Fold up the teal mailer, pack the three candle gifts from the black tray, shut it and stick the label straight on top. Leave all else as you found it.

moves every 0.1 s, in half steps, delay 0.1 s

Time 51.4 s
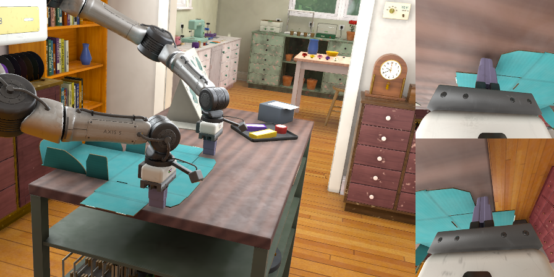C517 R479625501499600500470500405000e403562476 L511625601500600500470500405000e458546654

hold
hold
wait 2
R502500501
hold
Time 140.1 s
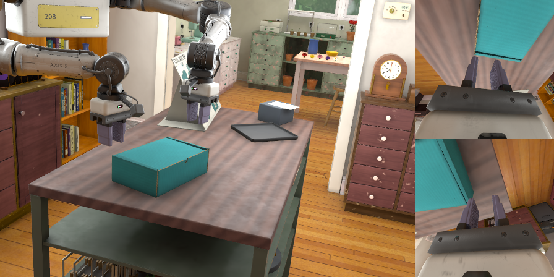C517 R446593521500600500445500416031e365542528 L499587563500600500416500555028e507519641

hold
hold
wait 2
L506502499498500499500
L516506498495500497500
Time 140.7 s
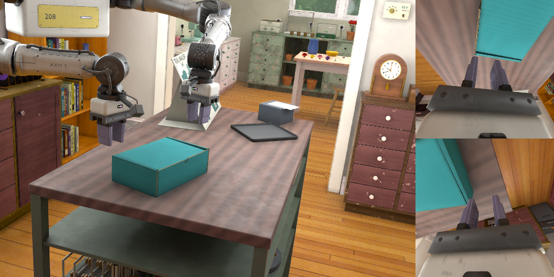C517 R446593520500600500445500416031e365542528 L500587562501600499416501555028e507519641

L529510500491498496500
L542514499486496495500
L552518499481496492500e512504525
L563520499478498490500e514502533
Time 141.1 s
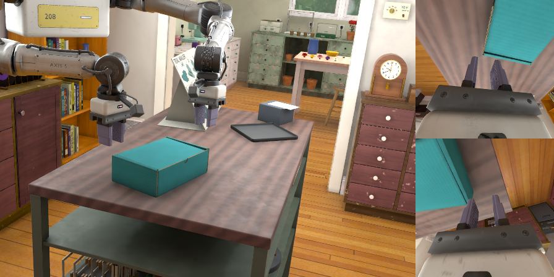C517 R446593521500600500445500416031e365542528 L508590562504599490415509552028e509521645

L575520503475498488500e516504537
L585520509471498485500e518506541
L594518515469500482500e519510551
L599514521468502479500e518510556
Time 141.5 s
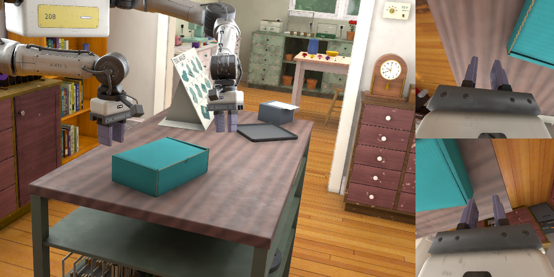C517 R446593521500600500445500416031e365542528 L525594564515594470417529548028e512522654

L604514529467504478500e517510560
L605510537466508475500e516508566
L606504547467510473500e515508568
L599500557469514472500e514506569
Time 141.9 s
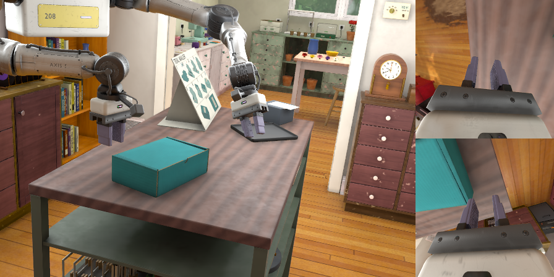C517 R446593520500600500445500416031e365542528 L548596572529580448427554542028e515524667

L591498569470518470500e511506577
L583496580471520468500e508504578
L574498594474522470500e504504580
L565500611478522475500
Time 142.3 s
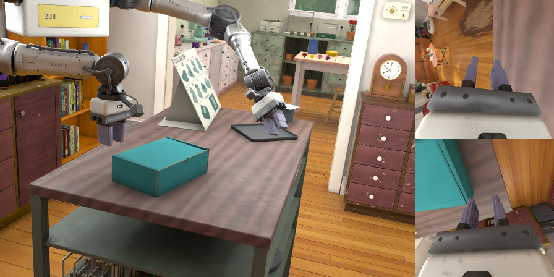C517 R446593521500600500445500416031e365542528 L565595589536560429447576538028e517524683

L560510637483520479500
L557514662483516482500e491502595
L551516682487512484500e486498596
L542508695488508485500e482496599
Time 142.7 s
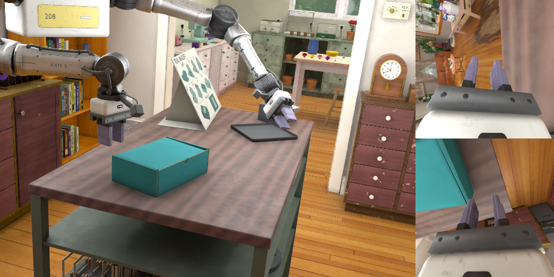C517 R446593521500600500445500416031e365542528 L578598627534545418465587534028e515525704

L531500702490508486500e477490595
L518492698492508487500e474486589
L506482688495508487500e472478580
L495474680496510488500
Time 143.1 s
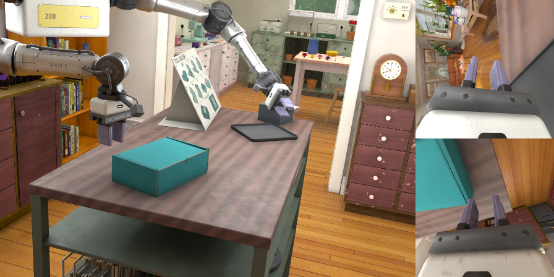C517 R446593521500600500445500416031e365542528 L580596669533538414476592531028e509522723

L486468667498510489500
L476468653498510489500
L470472634499510490500
L468478619502510494500
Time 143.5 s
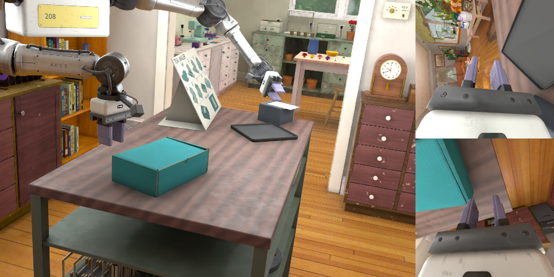C517 R446593521500600500445500416031e365542528 L575589701530535411485594532028e503517736

L466486600503510495500
L467490584505508496500
L470494566504508498500
L476496549503506499500
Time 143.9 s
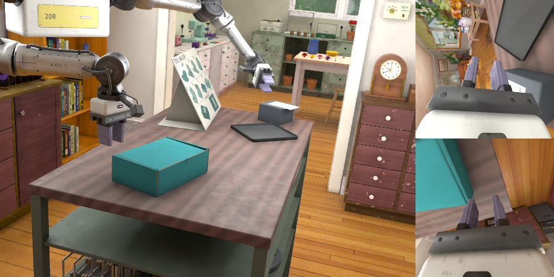C517 R446593521500600500445500416031e365542528 L568587718525537411489593536028e499514742

L484498530501504498500
L492500516
L497500505
hold
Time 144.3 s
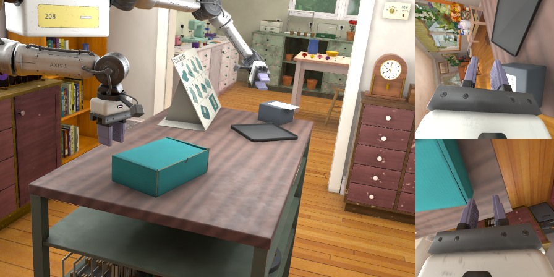C517 R446593521500600500445500416031e365542528 L566587721524537410490593536028e499514742

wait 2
B499502499
B496506495
B492512490
B488518486
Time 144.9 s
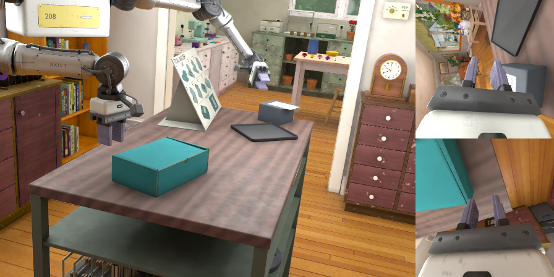C517 R445593522500600500444500417031e364542531 L568587720523537410491593536028e501514743

B485524482
B481529478
B477533474
B473537470
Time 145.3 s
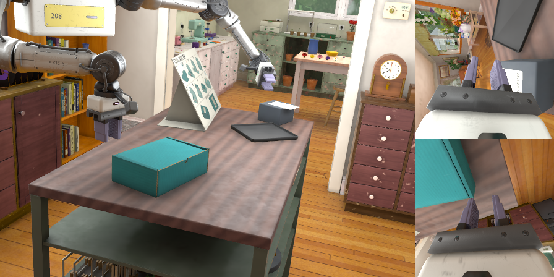C517 R441593531500600500439500421031e360542546 L576587722517537409493593537028e510514749

B470541467
B466545464
B461547462
B457549460
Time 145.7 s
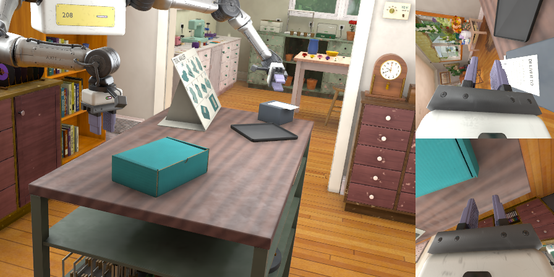C517 R434593545500600500432500427031e354542571 L586587723509537408497593537028e525514757

B454550458
B451550456
B448550455
B445549454
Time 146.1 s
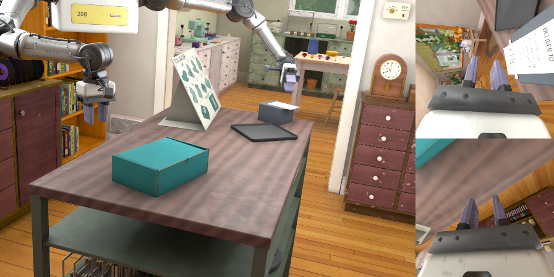C517 R424593568500600500423500436031e348542604 L597587725497537407501593537028e541514767

B443547454
B442545454
B442543455
B442540456
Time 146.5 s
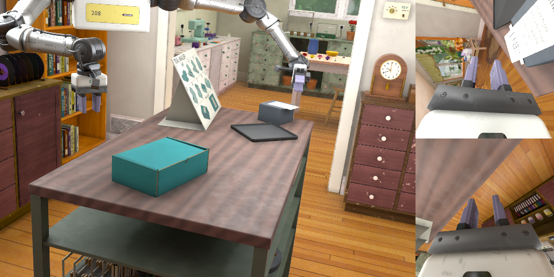C517 R412593599500600500414500449031e342542642 L606587728483537409507593537028e555514776

B442536458
B444532460
B447528462
B451525464
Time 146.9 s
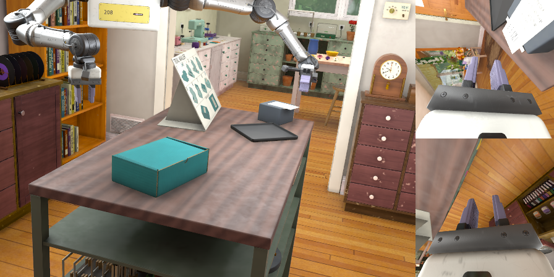C517 R403593623500600500409500458031e337542677 L610587730473537411511593536028e565514785

B454522467
B458518471
B463515475
B469512478
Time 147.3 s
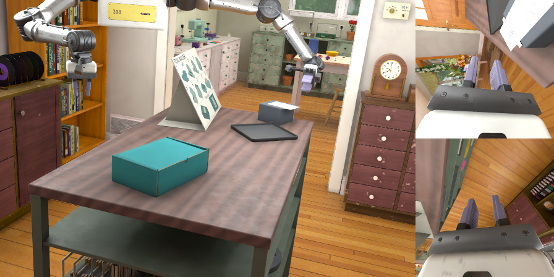C517 R394593647500600500405500468031e335542703 L611587732464537414514593534028e571514790

B475509482
B481507486
B486505491
B492502495
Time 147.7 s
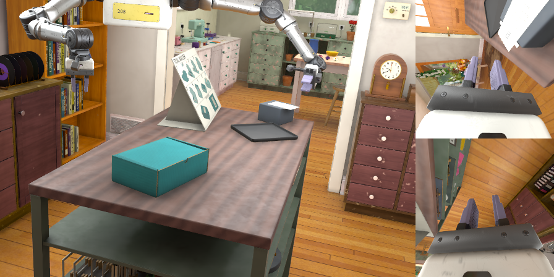C517 R391593657500600500404500472031e333542715 L611587733461537416516593534028e574514792

hold
hold
hold
hold
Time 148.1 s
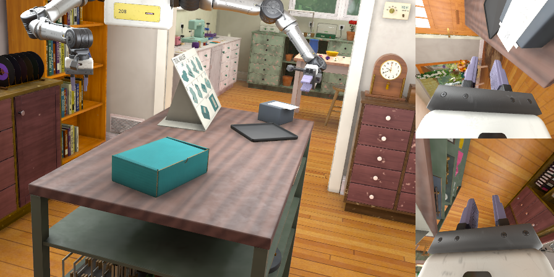C517 R390593657500600500404500472031e333542716 L611587732461537416516593534028e574514793

hold
hold
hold
L502526501
